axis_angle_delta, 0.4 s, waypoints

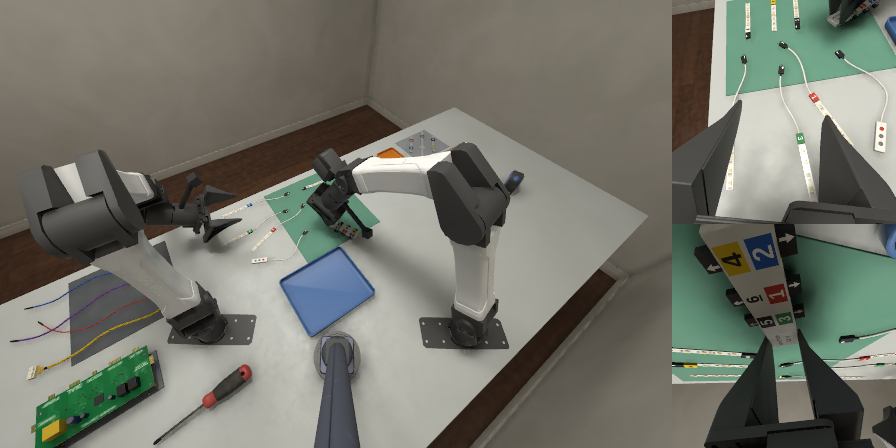R 372 25 21, 26 40 -88, -86 51 -2, 25. L 354 288 103, 41 -74 -53, -91 -33 -25, 75. Camera -87 1 634, 59 1 -81, 2 -100 0

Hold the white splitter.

right position: 0.1 -1.9 0.1; rotation: -0.01 -0.03 -1.00 24.4; gripper: 1.5
